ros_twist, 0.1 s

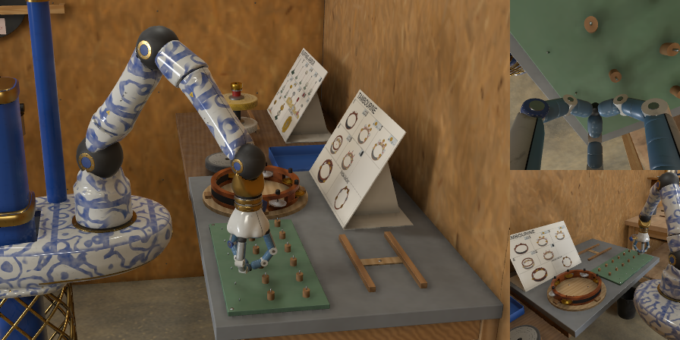R 364 -316 907, 0 0 -100, 48 -88 1, 8, tips 0 -12 132, 11 7 132, -9 5 132. Base. Camera 71 -1758 1705, 19 91 -36, 98 -21 0

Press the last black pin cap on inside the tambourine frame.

twist: {linear: {x: 0.027, y: 0.187, z: 0.050}, angular: {x: -0.01, y: -0.01, z: 0.04}}
gripper: {position: 0.000}
thumb: {thumb_x: 0.000, thumb_y: 0.000, thumb_z: 0.000}
index: {index_x: 0.000, index_y: 0.000, index_z: 0.000}
middle: {middle_x: 0.000, middle_y: 0.000, middle_z: 0.000}
cmd_vel: {linear: {x: 0.000, y: 0.000}, angular: {z: 0.00}}
